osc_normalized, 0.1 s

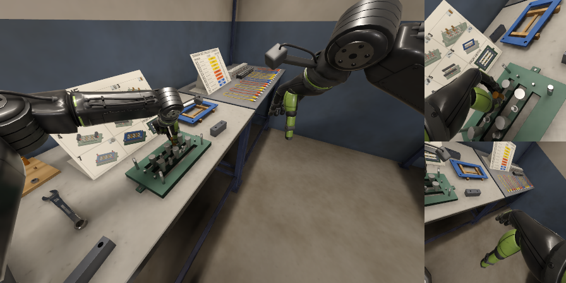R 457 -183 230, 0 0 -100, 100 0 0, 96, tips 15 -12 123, 21 106 124, 4 106 125, -13 107 122, -28 104 102. L 593 158 74, 1 -3 -100, -82 -57 1, 11, tips 15 -32 124, 24 -57 126, 6 -59 125, -10 -42 56, -22 -42 51. Base. Camera 109 -1 441, 78 0 -62, 0 -100 0

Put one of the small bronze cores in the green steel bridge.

[0.000, 0.000, 0.000, 0.000, 0.000, 0.000, -1.00, 0.000, 0.000, 0.000, 0.000, 0.000, 0.000, 0.000, 0.000, 0.000, 0.000, 0.000, 0.000, 0.000, 0.000, 0.000, 0.000, 0.002, -0.029, 0.000, 0.000, 0.000, 1.00, 0.000, 0.000, 0.000, 0.000, 0.000, 0.000, 0.000, 0.000, 0.000, 0.000, 0.000, 0.000, 0.000, 0.000, 0.000, 0.000, 0.000, 0.000]
